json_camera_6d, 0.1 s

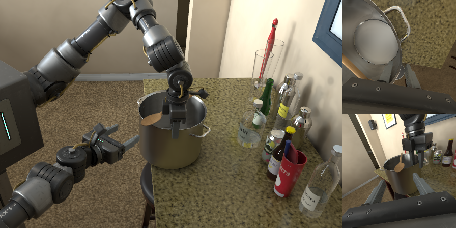R -137 59 982, 54 -32 78, 83 37 -42, 73. L 12 55 1066, -6 80 59, 7 60 -80, 33. Camera 865, 5 -80 -60
{"right": {"position": [-0.137, 0.059, 0.982], "rotation": [0.153, -0.869, -0.470, 0.828, 0.373, -0.420], "gripper": 0.073}, "left": {"position": [0.012, 0.055, 1.066], "rotation": [0.996, 0.006, 0.088, 0.067, 0.598, -0.799], "gripper": 0.033}}

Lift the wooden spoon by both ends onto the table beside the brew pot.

{"right": {"position": [-0.138, 0.059, 0.981], "rotation": [0.153, -0.869, -0.470, 0.828, 0.372, -0.420], "gripper": 0.073}, "left": {"position": [0.017, 0.017, 1.047], "rotation": [0.996, -0.010, 0.087, 0.075, 0.603, -0.795], "gripper": 0.033}}
